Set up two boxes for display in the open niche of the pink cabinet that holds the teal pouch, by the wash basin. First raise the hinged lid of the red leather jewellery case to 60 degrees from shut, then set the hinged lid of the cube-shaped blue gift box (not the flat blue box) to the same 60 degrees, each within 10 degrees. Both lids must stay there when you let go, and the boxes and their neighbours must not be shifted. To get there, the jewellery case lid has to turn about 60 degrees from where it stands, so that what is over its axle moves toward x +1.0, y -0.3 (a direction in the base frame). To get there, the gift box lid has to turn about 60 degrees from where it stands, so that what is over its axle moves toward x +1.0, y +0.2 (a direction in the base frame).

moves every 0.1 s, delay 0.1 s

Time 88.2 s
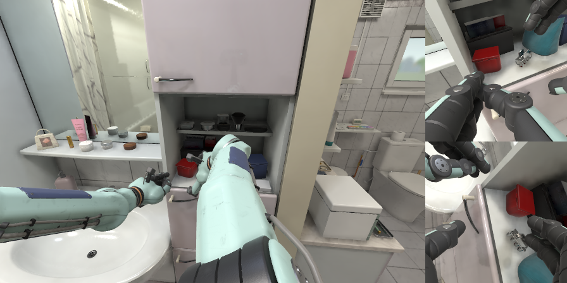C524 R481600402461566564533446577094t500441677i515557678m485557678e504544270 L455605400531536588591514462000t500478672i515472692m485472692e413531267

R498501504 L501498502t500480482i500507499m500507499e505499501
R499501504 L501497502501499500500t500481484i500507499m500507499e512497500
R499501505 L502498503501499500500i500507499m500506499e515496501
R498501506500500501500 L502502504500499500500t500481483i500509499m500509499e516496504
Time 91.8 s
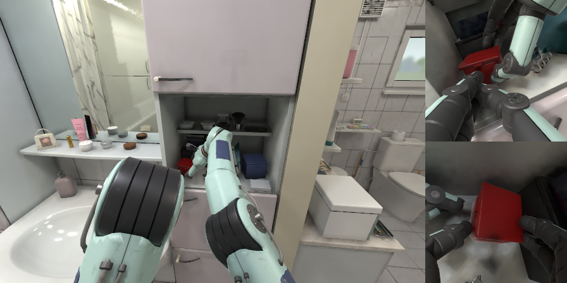C524 R472614443456571554535458584071t500453676i515544678m485548678e509574317 L464620424530521593591524465000t500476672i515470692m485470692e474543304

R498504501 L501501504t500483485e511506504
R498505501
R498506501 Lt500483486
R498507501 Lt500483485
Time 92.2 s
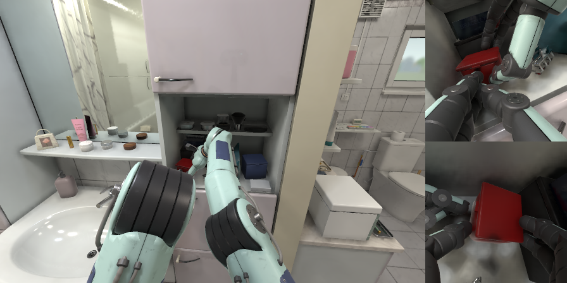C524 R472614444456571555535458584071t500453676i515544678m485549678e509575318 L464620426530521593591524466000t500476671i515470692m485470692e477545305

Lt500483486
Lt500483487i500509498
hold
Li500511498
Lt500484486i500512498
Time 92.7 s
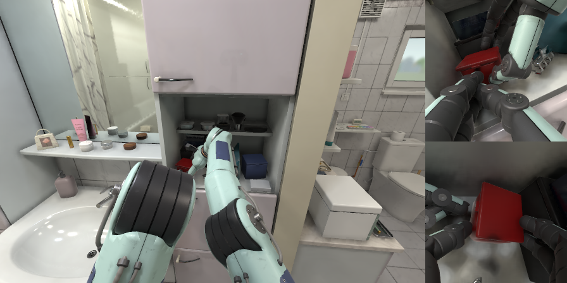C524 R472614444456571555535458583071t500453676i515545678m485549678e509575318 L464620426530521593591524466000t500475671i515471691m485469692e477545305

Lt500485487
Lt500484487i500512499
Li500513499m500511498
Lt500487490i500512499
Lt500485487i500512499m500512498
Lm500512498
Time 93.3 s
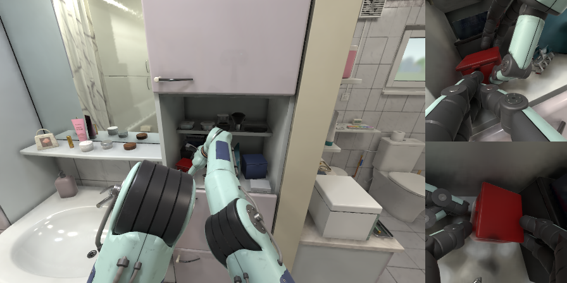C524 R472614444456571555535458583071t500453676i515545678m485549678e509575318 L464620426530521593591524466000t500475671i515470692m485471691e477545305

R498507501 L500501504t500482484i500512499m500512499
R497509502 L500501507t500486488i500511499
L501499508t500484486i500510499
L501497506t500484487i500509499m500513499
Rt500529494i500475495m500471495 L500496504t500486489m500515498
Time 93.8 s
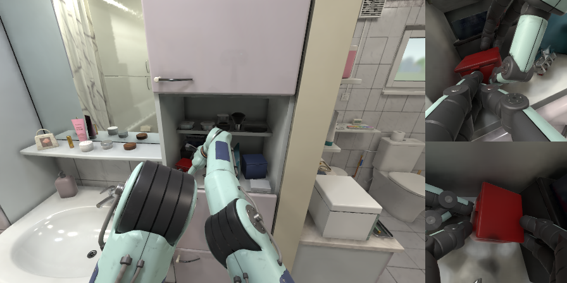C524 R471614444455571555535458583071t500454676i515545678m485549678e509575318 L464620428530521593591524466000t500475671i515470692m485470691e477546306

L500495503t500485487i500509499m500512499
L500493503t500481484i500510499m500509499
L501491503t500484486i500512499
L502489502i500514498
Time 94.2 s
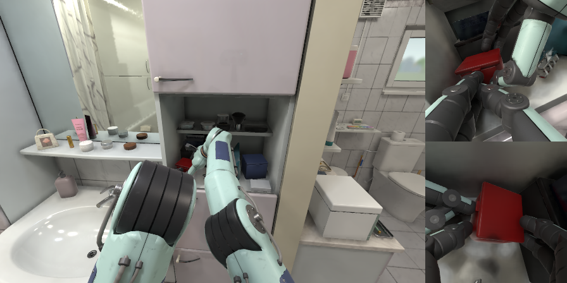C524 R471614444456571555536458583071t500454676i515545678m485549678e509575318 L464619428529522593591523466000t500475672i515470692m485470692e477545305

L501492501t500486488i500511499m500513499
L500494501t500485487i500508499m500512499
L500495501t500484486i500509499m500510499
L500496501t500481484i500508499m500505500
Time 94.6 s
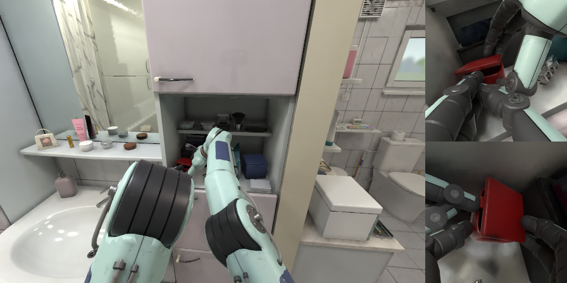C524 R471614444455571554536458584072t500454676i515546678m485550678e509575318 L465615429530521593591523466000t500476672i515470692m485469692e476544303

Lt500486488i500509499
Lt500484487i500510499m500507499
hold
Lt500486490m500508498
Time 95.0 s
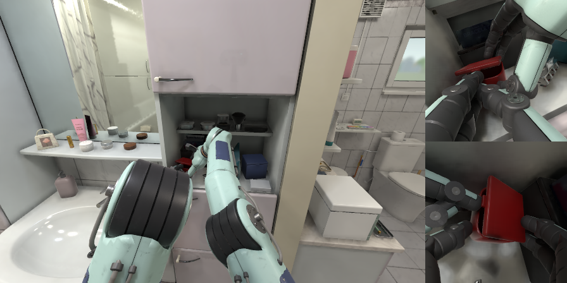C524 R471614444455571554536458584072t500454676i515547678m485550678e509575318 L465615429530521593591523466000t500475671i515470692m485469692e476544303

R499507500 L500499501499500501500t500485489i500510499m500512497
R500506500t500526495i500475495m500473495 L499498502498501501500t500484488i500510499m500516496
R501504499t500512499i500489499m500488499 L497497503498501501500t500487489m500517497
R501502499t500499500i500500501m500500501 L497498503t500485487i500510498m500520496
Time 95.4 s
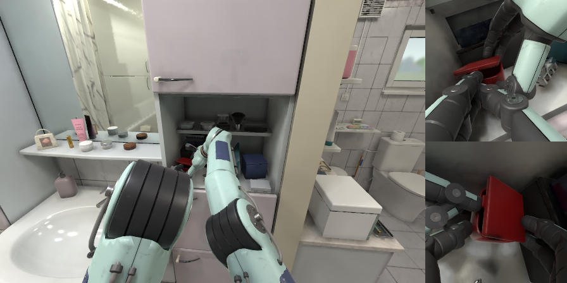C524 R471614444455571554536459584072t500454676i515547678m485550678e509575318 L465614429530523593591523465000t500475672i515469692m485473690e476543302

R502500500i500501500m500500501 Lm500522496
R503498501t500499500m500499500e498503501 Lt500487489i500511498m500522496
R502498501i500501500m500499500e497504501 Lt500485487i500512499m500524496
R500498500t500499500i500502500m500501499 Lt500487488
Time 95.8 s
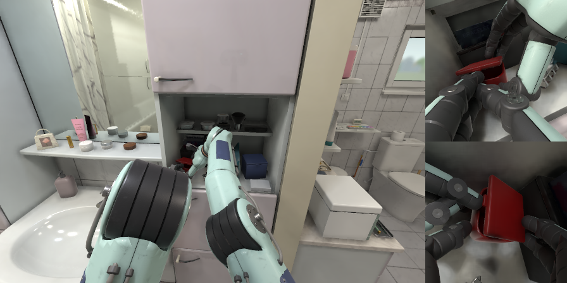C524 R473614444456572554535458584077t500451676i515548678m485552679e508576318 L465614429529523593591523465000t500475671i515472691m485474691e475543302

Rt500494500i500506500m500505499 Lt500484485i500511499m500525496
Rt500491500i500508500m500506499 Lt500481483i500511499m500527495
R502499499t500493500i500505500m500505499 Lt500485487i500510499m500522496
R505498497t500497500m500501500 Lt500484486i500509499m500507499
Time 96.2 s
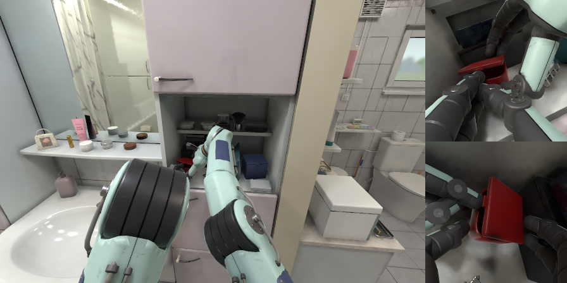C524 R473613444456572554535458584088t500445676i515554678m485557678e508576318 L465614429530524592591523465000t500477672i515472691m485474691e475543302

R509496492m500498500 L500500499t500482484i500508499m500504500
R512493487t500501500m500497500 Lt500479481i500507499m500502500
R515490480m500497500 Lt500484486m500502500
R517489472 Lt500482485i500509499m500507499
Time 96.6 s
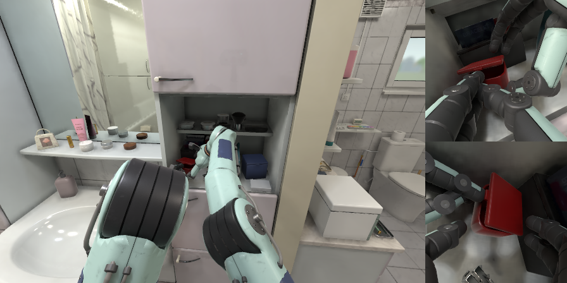C524 R477611440456571555535458584089t500444676i515555678m485556678e507569312 L465614429530524592591523464000t500476671i515471691m485469692e475543302

R518488463 L500499500499499499500t500483486i500510499m500506500
R516488456500500499500 L501498500497498496500t500485488m500508499e493495495
R514489453501500499500 L501496500494497492500i500510499m500510499
R513489452502500498500 L502494500490497489500t500485488i500509499m500510498
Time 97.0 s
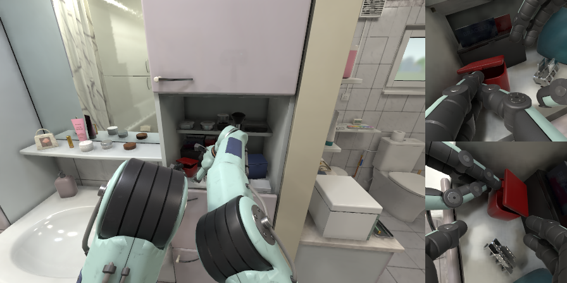C524 R484606424456570555535457583089t500444676i515555678m485555678e505554294 L465614429529525592592519466000t500476671i515471692m485471692e472541300

R513490451 L504492500487496489500t500485489i500509498m500509498
R513490451501500498500 L503491501485495490500
R511491454501500498500 L502490502485494491500t500483487i500511498m500510498
R509492458501500498500 L500490503487494491500t500486489e459489491
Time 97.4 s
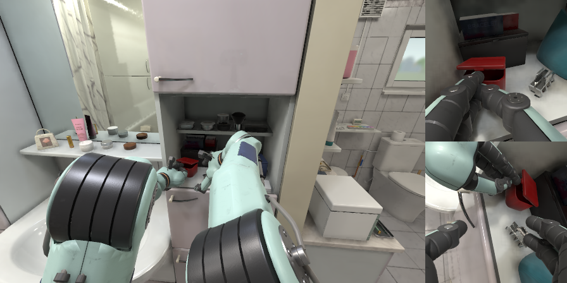C524 R489602403457569558535453581089t500444676i515555678m485555678e507543273 L466611430528538588595498470000t500475671i515471691m485471691e461535295

R508493463501500498500 L501489504489494491500t500485487i500512498m500512499e459492494
R507494471501500499500 L501488504492494491500t500482484e470496497
R506495478 L502489504494494492500t500487488i500512499e484498498
R506495482500500499500 L503490505494494492500t500484487i500513499m500511499e495499499
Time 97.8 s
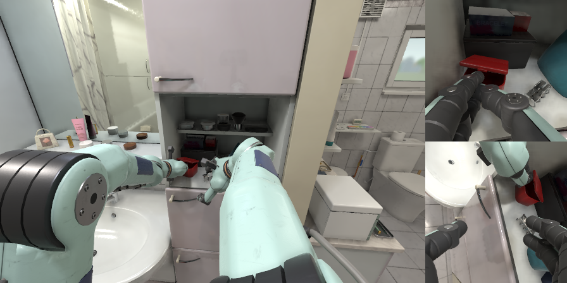C524 R493600389458568560534451580089t500444676i515555678m485555678e510538260 L466606431526547584596482480000t500474671i515471691m485470691e449533293

R504497485 L503489506495494492500t500485487i500513499m500511498e505500501
R503497489 L503488507496494493500t500486489i500512499e517502501
R502499493 L505489509496495494500t500485488e529504503
L507488512496496496500t500482485i500511498m500510499e536507506
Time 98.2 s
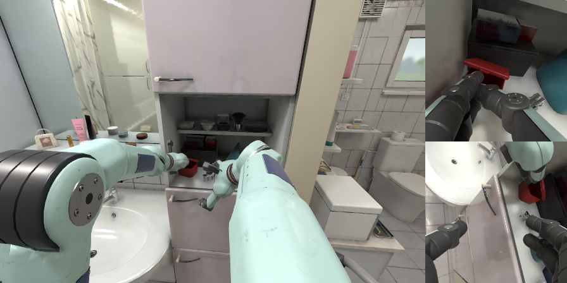C524 R494598383458568560534451580089t500444676i515555678m485555678e511537254 L468602434524550583595470490000t500475671i515470692m485471691e455534294

R500500500 L507488512497497499500t500484488i500510498m500511499e532508507
L505490510498498500500i500511498
L503493507499499500500t500488490i500512498m500511499
L502495505t500486488i500513499
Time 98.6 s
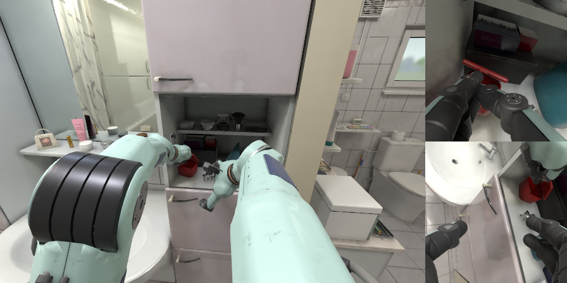C524 R494598383458569559534451580089t500444676i515555678m485555678e511537254 L470597438522553582595468495000t500473671i515470691m485470691e465537296

L500497499t500486487m500512499
R500500500501500500500 L498499491i500512499
L495499478t500487490
L492497466t500485488i500512498m500511499
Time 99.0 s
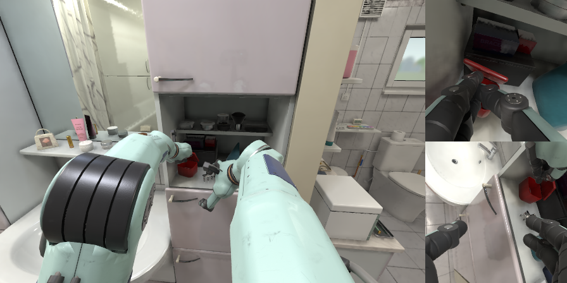C524 R494598383458568560533450580089t500444676i515555678m485555678e511537254 L469596436522553582595468495000t500475671i515470691m485470692e463535293

L489496458t500487490m500510498
L489496455t500485489e472484459
L490498460t500484489i500512499e471488463
L493499470t500482486m500511498e479492472
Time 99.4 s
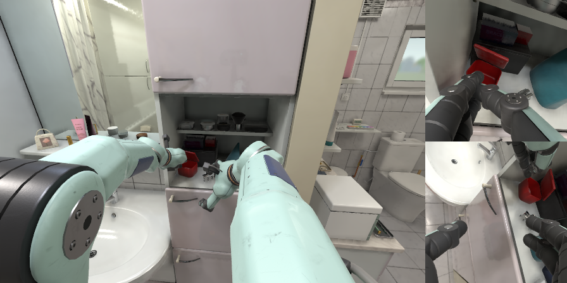C524 R494598383458568560534450580089t500444676i515555678m485555678e511537254 L465595419522552582595468495000t500474671i515470691m485470691e451528276

L495500482t500488490m500512498e490496483
R501500500 L498500493t500486488i500513499m500513499e499499493
Lt500489491i500513499m500512499e503500498
Lt500484486i500511498m500513499
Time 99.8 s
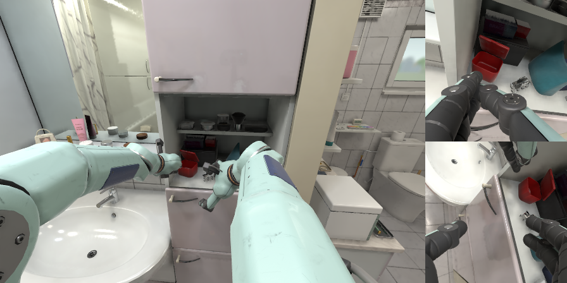C524 R494598383458568560534450580089t500444676i515555678m485555678e511537254 L464595412522553582595468495000t500473671i515468692m485470691e448527272

Lt500486489i500510498m500512499
Lt500483486i500510498
Lt500487490i500513498
L501499499t500486489i500514498m500512499
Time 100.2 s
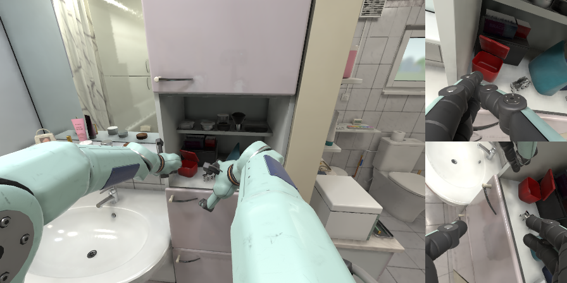C524 R494598383458568560534450580089t500444676i515555678m485555678e511537254 L464595412522553582595468495000t500473671i515469691m485469692e449527272

Lt500488492m500512498
L501499499t500487490
Lt500486490i500514499
Lt500489491m500512498
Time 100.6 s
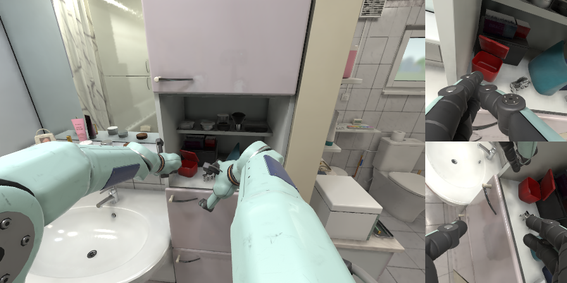C524 R494598383458568560534450580089t500444676i515555678m485555678e511537254 L464594412522553582595468495000t500473671i515470691m485469691e449527271

Lt500485487i500513499
Lt500487489i500514499m500512499
R500498499 Li500513499m500513499
R500496497500499499500 Lt500489491i500514498m500513499
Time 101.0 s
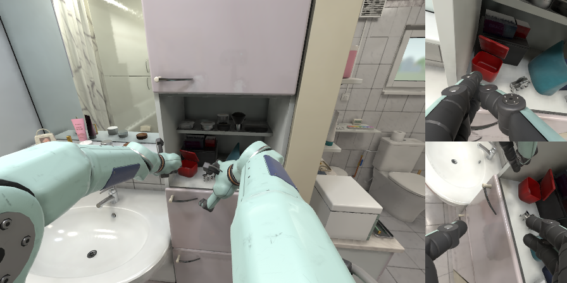C524 R494598382458568560534450580089t500444676i515555678m485555678e511537254 L464594412522553582595468495000t500473671i515468692m485470691e449527271

R500494495 Lt500487490i500509499m500512499
R501492493 Li500509499
R501490492500499500500e509495492 Lt500484487i500512498m500512499
R502488490499498499500e513493492 Lt500486488m500512499
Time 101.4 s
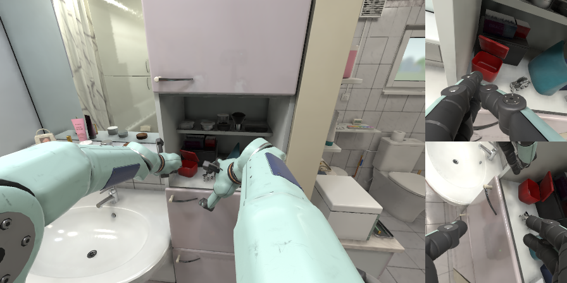C524 R495595380458569560532450580089t500444676i515555678m485555678e513536251 L464594412522553582595468495000t500474671i515469691m485469692e449527271

R503487489499498499500e514493491 Lt500484486i500513499m500511499
R503486488500498499500e514494489 Lt500488490i500513499m500510499
R504485487500498498500e515494488 Lt500485488
R506484486500497498500e517493487 Lt500488491i500511499m500510499
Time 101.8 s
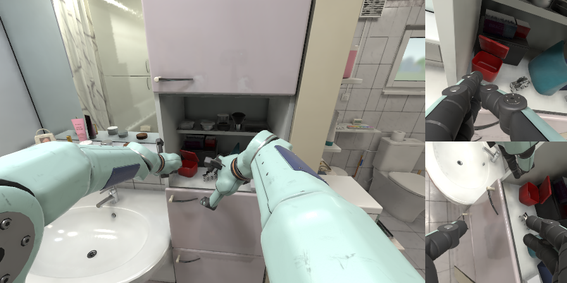C524 R496589375458570558529450582089t500444676i515555678m485555678e519533246 L464594412522553582595468495000t500474671i515469692m485469692e449527272

R508483485500497498500e519493487 Lt500485489m500510499
R510483485499498498500e521493487
R511484485499498498500e523494487 Lt500488491i500510498
R513484485499498497500e525494488 Lt500487490m500511499e499500500
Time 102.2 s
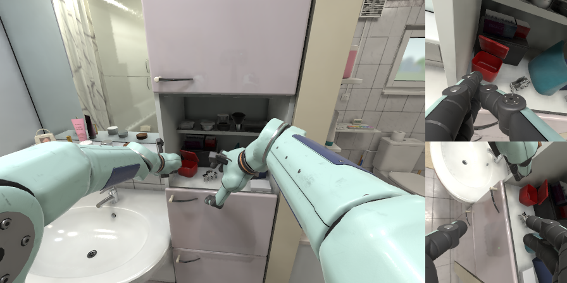C524 R500582368458571556524449583089t500444676i515555678m485555678e528530240 L464594412522553582595468495000t500474672i515469692m485469692e449527272

R515485485499498497500e527494488 Lt500486489i500512498
R517486485499499497500e529494489 Lt500486489i500513498
R519487486499499497500e530495490 Lt500486489m500511499
R521488488499499497500e531496493 Li500513499
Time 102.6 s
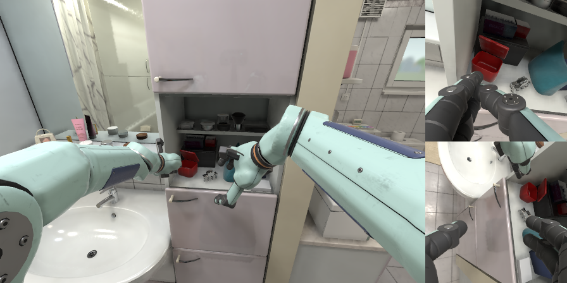C524 R507576362459573555520449584089t500444676i515555678m485555678e540528235 L464594412522553582595468495000t500473671i515470691m485468692e449527272

R522491490498499496500e532497496 Li500513499m500511498
R523493492498499496500e533498498 Lt500485490
R525494494498499496500e533499499 Lt500486489m500512497
R526496496498500495500e533500502 Lt500489491i500514499m500512498
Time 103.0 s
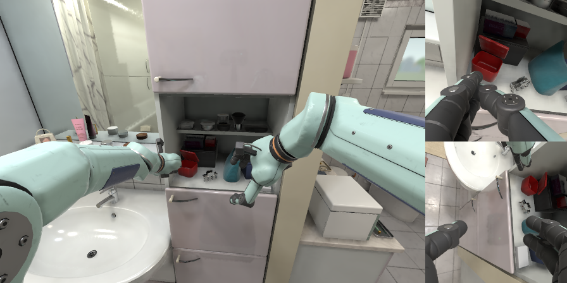C524 R517573358462576553517450585089t500444676i515555678m485555678e555527234 L464594412522553582595468495000t500472671i515468692m485469691e449527272

R526499498498500495500e534500504 Li500514499m500514498
R527502501499501495500e533501506 Lt500490492i500513499m500515498
R527504504499501495500e532502509 Lt500489491i500515498m500512499
R526505506498501494500e531504513 Lt500486489i500508499m500513499
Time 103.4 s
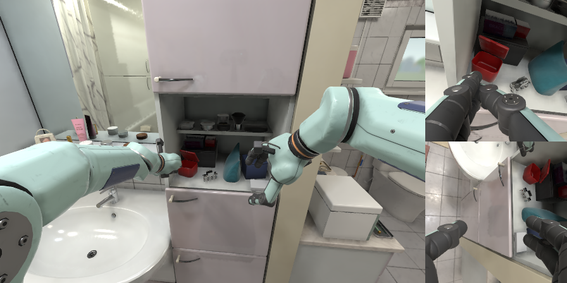C524 R529573359468580552514450586089t500444676i515555678m485555678e569527236 L464594412522553582595468495000t500474672i515468692m485471691e449527272

R525507509498501494500e529504516 Lt500487490i500507499
R523509512499501494500e527505517 Lt500484487i500504500m500511499
R522511513499501494500e525505519 Lt500487490i500506500m500512499
R520512515499502493500e523506521 Lt500486488
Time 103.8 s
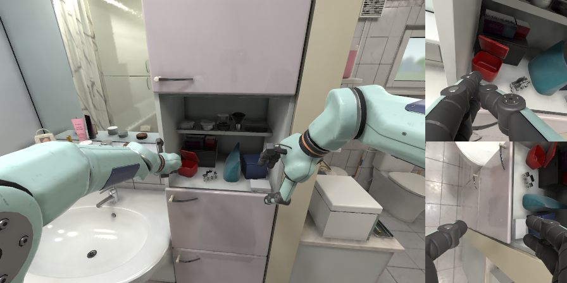C524 R539577363476583550510451586089t500444676i515555678m485555678e581529243 L464594412522553582595468495000t500473671i515466692m485469691e449527271

R518512517499502493500e521506523 Lt500489490i500504500
R516513518500502493500e519506524 Lt500487489i500507499m500512499
R514514519500501493500e516506524 Lt500488491m500511499
R513514520500501493500e512507525 Lt500484488i500505499
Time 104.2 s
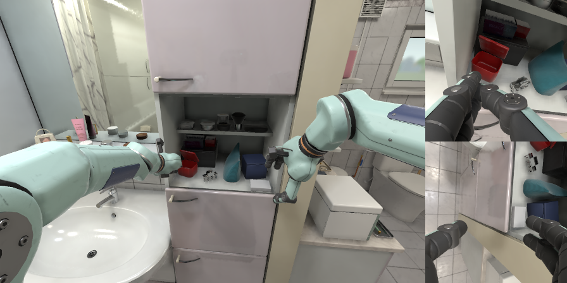C524 R546582370485585550508451587089t500444676i515555678m485555678e588532253 L464594412522553582595468495000t500474671i515468692m485469692e449527271

R510515523501501492500 Lt500488491i500507498m500510499
R509517525501501491500 Lt500486489i500508498
R506516523501501492500 Lt500486489
R503513520502501493500 Lt500489492i500509499
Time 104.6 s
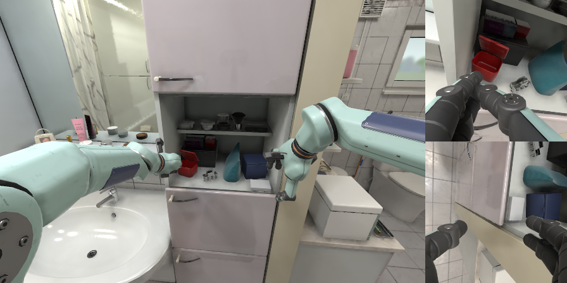C524 R550589380495586551503450586089t500444676i515555678m485555678e592535265 L464594412522553582595468495000t500473671i515469690m485468692e449527271

R501512519502501493500 Lm500511498
R501512519502501494500 Lt500488491i500510499
R499511519502501494500 Lt500486490i500508500m500512497
R498509517503500494500 Lt500489492i500509500m500513498
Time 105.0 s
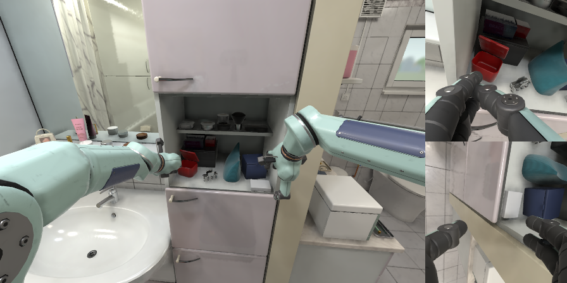C524 R551594388504585553500447585089t500444676i515555678m485555678e593538275 L464594412522553582595468495000t500472671i515468691m485469691e449527271

R496508515503500494500 Lm500514498
R496508514502500495500 Lt500490491i500509500m500513499
R496508513502500496500 Lt500490491m500515498
R497506511502500496500 Lt500489490i500509500m500514499
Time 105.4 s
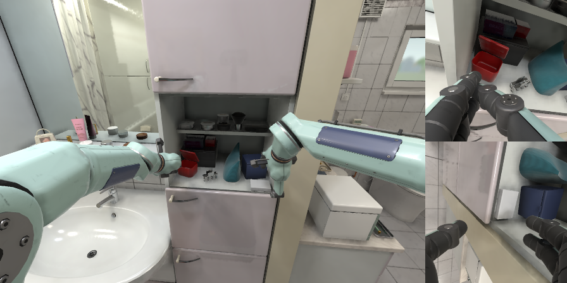C524 R549597395510583555495445583089t500444676i515555678m485555678e591540282 L464594412522553582595468495000t500473671i515466692m485470691e449527271

R496505509502500497500 Lt500488489i500508499m500513499
R496504508502500497500 Lt500484485m500512499
R497503507 Lt500485487i500511498m500511499
R498502505501500498500 Lt500487490i500512498
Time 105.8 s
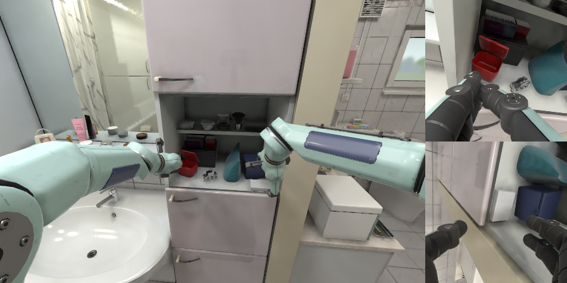C524 R548599398513581557493443582089t500444676i515555678m485555678e590541286 L464594412522553582595468495000t500475672i515466692m485471691e449527271

Lt500485489i500512497
R499500500 Lt500487490i500512497
R500500500 Lt500484488i500509497m500510499
hold
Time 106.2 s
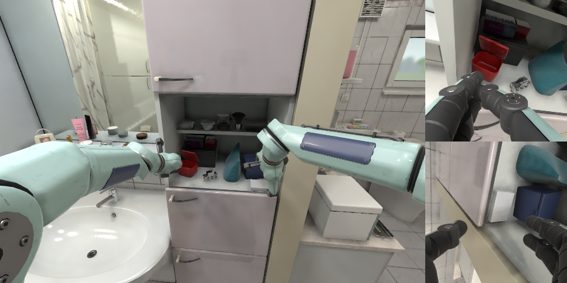C524 R548599399514581558492443582089t500444676i515555678m485555678e589541286 L464594412522553582595468495000t500474671i515471690m485470692e449527271

Lt500488491i500508499m500511499
Lt500486490i500511498m500511499
R501500503t500496500i500504500m500504500 L502500500t500489492i500509499m500511499
R502501508t500493500i500507500m500507500 L505501499501502501500t500486489i500511499m500511499
R504503517499499500500t500490500i500510500m500510500 L512502499502504502500t500486489i500508500
